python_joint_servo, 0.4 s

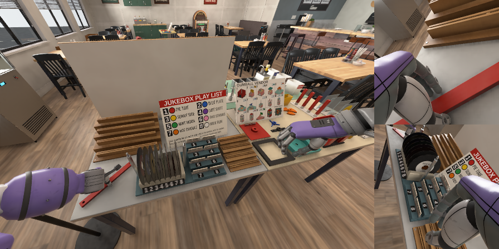R joints 116 81 -101 106 119 -61 -54, 416 -299 302, 0 1 -100, 34 94 1, 14, tips 16 32 125, 21 61 126, 4 61 126, -13 62 122. L joints 51 70 -80 102 15 -64 126, 366 431 15, 4 -2 -100, -50 -86 -1, 36, tips 15 -22 125, 21 -71 126, 4 -75 125, -13 -71 122. Torso joints 483. Base. Head 6 42. Camera 142 9 640, 73 8 -67, 11 -99 0
right.servo_j([2.032, 1.419, -1.762, 1.853, 2.084, -1.069, -0.939])
right.gripper.move(0.014)
right.move_thumb(0.016, 0.032, 0.125)
right.move_index(0.021, 0.061, 0.126)
right.move_middle(0.004, 0.061, 0.126)
right.move_ring(-0.013, 0.062, 0.122)
left.servo_j([0.882, 1.228, -1.403, 1.780, 0.258, -1.124, 2.201])
left.gripper.move(0.036)
left.move_thumb(0.015, -0.022, 0.125)
left.move_index(0.021, -0.071, 0.126)
left.move_middle(0.004, -0.075, 0.125)
left.move_ring(-0.013, -0.071, 0.122)
torso.move(0.483)
base.move(0.000, 0.000, 0.000)
head.move(0.107, 0.739)

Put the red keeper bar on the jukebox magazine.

right.servo_j([2.033, 1.417, -1.761, 1.853, 2.083, -1.069, -0.937])
left.servo_j([0.880, 1.224, -1.404, 1.775, 0.260, -1.118, 2.202])
left.gripper.move(0.012)
left.move_thumb(0.015, -0.030, 0.125)
left.move_index(0.021, -0.061, 0.126)
left.move_middle(0.004, -0.067, 0.125)
left.move_ring(-0.013, -0.061, 0.122)
head.move(0.106, 0.738)
